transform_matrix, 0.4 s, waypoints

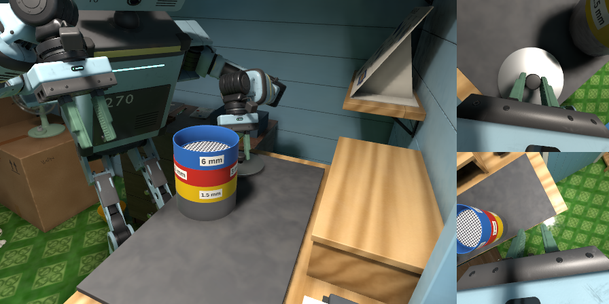R 550 -259 237, 41 6 -91, 17 -99 1, 32. L 482 138 43, 39 -20 -90, -46 -89 0, 29. Camera 1018 -389 437, -67 59 -45, 66 75 3
right matrix: 0.895 0.166 0.413 0.550 0.153 -0.986 0.064 -0.259 0.418 0.006 -0.908 0.237; gripper: 0.032
left matrix: 0.798 -0.462 0.387 0.482 -0.417 -0.887 -0.198 0.138 0.435 -0.003 -0.901 0.043; gripper: 0.029

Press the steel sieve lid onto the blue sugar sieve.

left matrix: 0.798 -0.462 0.387 0.486 -0.417 -0.887 -0.198 0.131 0.434 -0.003 -0.901 0.111; gripper: 0.000
